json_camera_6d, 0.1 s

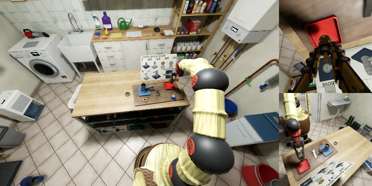R 347 -141 983, 6 28 96, -98 -15 11, 22. Camera 1737, 0 -58 -81
{"arm": {"position": [0.347, -0.141, 0.983], "rotation": [-0.173, 0.950, -0.261, -0.983, -0.149, 0.107], "gripper": 0.022}}

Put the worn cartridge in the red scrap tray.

{"arm": {"position": [0.346, -0.135, 0.989], "rotation": [-0.173, 0.951, -0.257, -0.982, -0.148, 0.113], "gripper": 0.001}}
